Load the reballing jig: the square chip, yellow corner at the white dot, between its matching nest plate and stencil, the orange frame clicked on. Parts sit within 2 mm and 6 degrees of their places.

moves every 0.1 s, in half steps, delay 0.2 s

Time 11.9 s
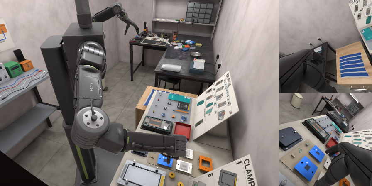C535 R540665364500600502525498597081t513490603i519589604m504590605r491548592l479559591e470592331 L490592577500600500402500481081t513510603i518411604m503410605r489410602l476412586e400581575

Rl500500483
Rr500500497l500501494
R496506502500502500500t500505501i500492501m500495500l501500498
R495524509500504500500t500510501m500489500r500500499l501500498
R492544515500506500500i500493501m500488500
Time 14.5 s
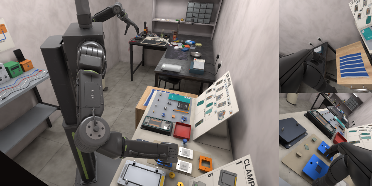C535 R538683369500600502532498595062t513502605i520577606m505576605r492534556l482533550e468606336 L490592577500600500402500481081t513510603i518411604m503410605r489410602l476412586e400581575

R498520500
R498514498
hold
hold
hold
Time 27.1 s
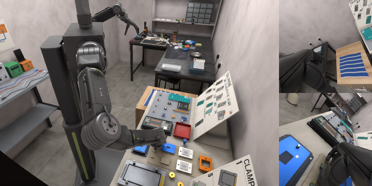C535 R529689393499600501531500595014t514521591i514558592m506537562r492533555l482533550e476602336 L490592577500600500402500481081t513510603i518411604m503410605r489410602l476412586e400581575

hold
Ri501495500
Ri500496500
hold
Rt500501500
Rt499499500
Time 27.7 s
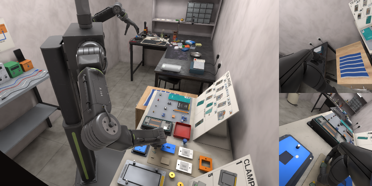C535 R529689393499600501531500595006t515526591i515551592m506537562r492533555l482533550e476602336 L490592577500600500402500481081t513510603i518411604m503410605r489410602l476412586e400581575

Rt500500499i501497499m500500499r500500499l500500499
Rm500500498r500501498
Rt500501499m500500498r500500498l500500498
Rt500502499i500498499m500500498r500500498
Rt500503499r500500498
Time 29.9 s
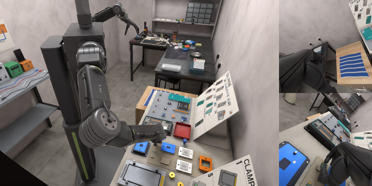C535 R527683392499600498541503591005t514525591i515550591m506537559r492534552l482534547e476593333 L490592577500600500402500481081t513510603i518411604m503410605r489410602l476412586e400581575

R463496494494540503500
R463496494496540504500
R463496494496540504500
R463496492496540504500
R465498492496542504500
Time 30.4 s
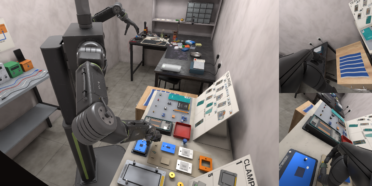C535 R520682391495600495562507578005t514525591i515550591m506537559r492534552l482534547e473587331 L490592577500600500402500481081t513510603i518411604m503410605r489410602l476412586e400581575

R467498492496542502500
R469498493498542502500
R473498493498540500500
R477498495500540500500
R481500494500540500500
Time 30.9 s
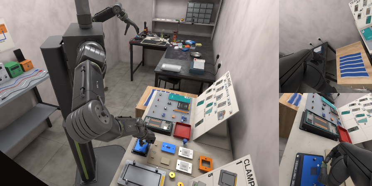C535 R513682389491599494582511556005t514525591i515550591m506537559r492534552l482534547e471585330 L490592577500600500402500481081t513510603i518411604m503410605r489410602l476412586e400581575

R485500496500540500500
R490500497502542498500
R492502497502542496500
R494502497502540496500
R496502498500540496500e470536505
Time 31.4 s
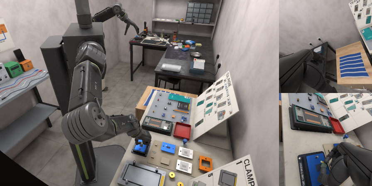C535 R509682388490599498595510530005t514525591i515550591m506537559r492534552l482534547e466588330 L490592577500600500402500481081t513510603i518411604m503410605r489410602l476412586e400581575

R496502498499540494500
R498502500499540494500
R498502500499540492500
R498502500499540492500
R498504498499542490500
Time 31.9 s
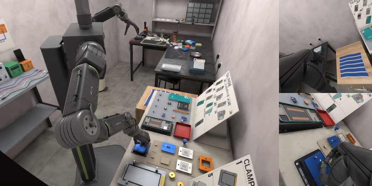C535 R509682388493600500600507501005t514525591i515550591m506537559r492534552l482534547e459597331 L490592577500600500402500481081t513510603i518411604m503410605r489410602l476412586e400581575

R498506498499540490500
R498512500499536492500
R498516500497528494500
R498514500498518496500
hold
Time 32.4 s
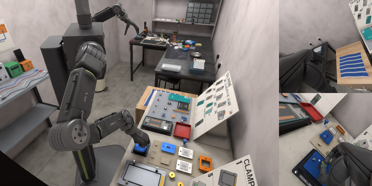C535 R509684388500600501596500471005t514525591i515550591m506537559r492534552l482534547e449608336 L489592577500600500402500481081t513510603i518411604m503410605r489410602l476412586e400581575

hold
hold
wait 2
R500502498502502500500
R500506498502504502500
hold
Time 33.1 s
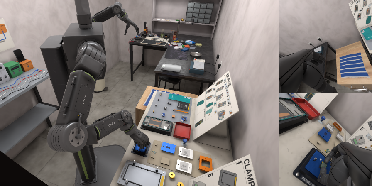C535 R509685388501600500594499467005t514525591i515550591m506537559r492534552l482534547e448611338 L489592577500600500402500481081t513510603i518411604m503410605r489410602l476412586e400581575

R500506500
hold
hold
hold
Rt500502499
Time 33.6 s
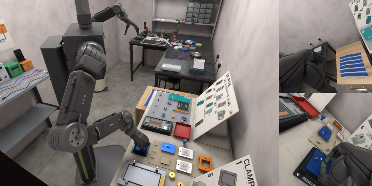C535 R509686388500600501594500466005t514525591i515550591m506537559r492534552l482534547e448611338 L489592577500600500402500481081t513510603i518411604m503410605r489410602l476412586e400581575

Rt500501500i500499500
Rt500499500i500501500
Rt500498500i500502500
Rt500497500i500503500
R500500498t500497500i499506500m500500502r500500502l500500501
Rt500499500
Rm500500502l500500501
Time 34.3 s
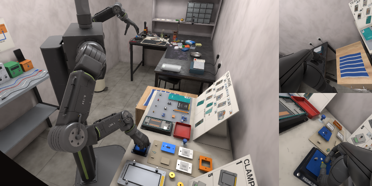C535 R509686388500600501594500466009t514523591i515552592m506537559r492534552l482534547e448611338 L489592577500600500402500481081t513510603i518411604m503410605r489410602l476412586e400581575

Rr500500501l500500501
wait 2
R500486500l500499501
R500470500
R500460500m500500501r500500501
R500462498
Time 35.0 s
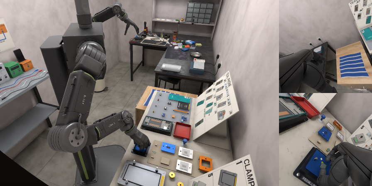C535 R509684388500600501594500466011t514523591i514556591m506537561r492534554l482533549e448610338 L489592577500600500402500481081t513510603i518411604m503410605r489410602l476412586e400581575

R500474498
hold
Rl501500501
R500498500r500500501
hold
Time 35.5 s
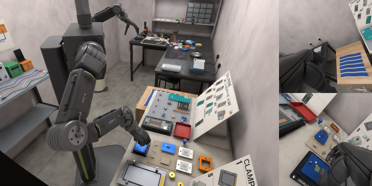C535 R509679388500600501594500466011t514523591i514556591m506537562r492534555l482533549e449607336 L490592577500600500402500481081t513510603i518411604m503410605r489410602l476412586e400581575

hold
Rt500499501i500501502m499500501
Rt500494507i500508509m499501510
Rt500483513i501520513m499508527
Rt500474512i504527510m499532539
Rt499474506i505521504m501550532
Rt498483500i502512499m501539516
